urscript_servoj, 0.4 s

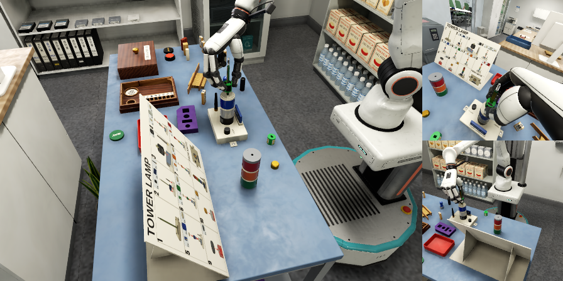R joints 27 11 97 25 65 -65, 631 -104 190, -6 33 -94, 99 14 -1, 20, tips 21 45 177, 34 86 178, 9 87 178, -14 57 87, -30 57 79. Torso joints 355. Base. Camera 862 634 710, -16 -68 -71, -97 24 -2
servoj([0.4638, 0.1982, 1.6979, 0.4300, 1.1422, -1.1395])
rq_move(217)
set_thumb([0.021, 0.045, 0.177])
set_index([0.034, 0.086, 0.178])
set_middle([0.009, 0.087, 0.178])
set_ring([-0.014, 0.057, 0.087])
set_little([-0.030, 0.057, 0.079])
set_torso([0.355])
set_base([0.000, 0.000, 0.0000])

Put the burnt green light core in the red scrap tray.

servoj([0.4617, 0.1690, 1.5280, 0.2917, 1.3257, -1.0514])
rq_move(245)
set_thumb([0.022, 0.057, 0.174])
set_index([0.033, 0.081, 0.176])
set_middle([0.009, 0.082, 0.176])
set_ring([-0.015, 0.059, 0.081])
set_little([-0.030, 0.059, 0.074])
set_base([0.000, 0.000, 0.0002])
